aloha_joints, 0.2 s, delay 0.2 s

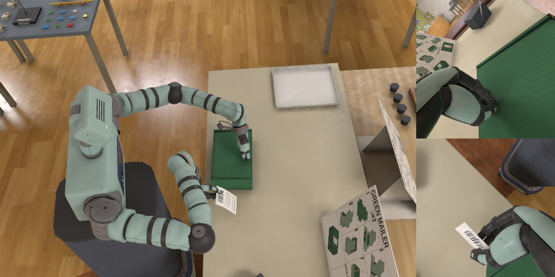R joints 88 46 -75 130 110 -127 -22, 425 -117 207, 86 -25 -44, -45 5 -89, 14, tips 12 26 104, 18 52 106, 4 53 105. L joints 65 40 -52 72 115 -75 -28, 565 99 93, 0 -1 -100, -15 99 -1, 0, tips 14 -36 102, 17 -45 103, 4 -46 103. Torso joints 240. Base. Camera 425 -829 1519, 0 59 -80, 98 -15 -11
[1.139, 0.697, -0.913, 1.257, 2.015, -1.302, -0.483, 0.00, 0.014, -0.036, 0.102, 0.017, -0.045, 0.103, 0.004, -0.046, 0.103, 1.537, 0.804, -1.301, 2.265, 1.920, -2.219, -0.375, 0.17, 0.012, 0.026, 0.104, 0.018, 0.052, 0.106, 0.004, 0.053, 0.105, 0.240, 0.000, 0.000, 0.000]

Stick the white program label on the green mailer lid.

[1.128, 0.691, -0.916, 1.250, 2.005, -1.296, -0.494, 0.05, 0.013, -0.031, 0.104, 0.017, -0.048, 0.105, 0.004, -0.048, 0.104, 1.539, 0.798, -1.302, 2.255, 1.921, -2.219, -0.378, 0.17, 0.013, 0.026, 0.104, 0.018, 0.052, 0.105, 0.004, 0.052, 0.105, 0.240, 0.000, 0.000, 0.000]
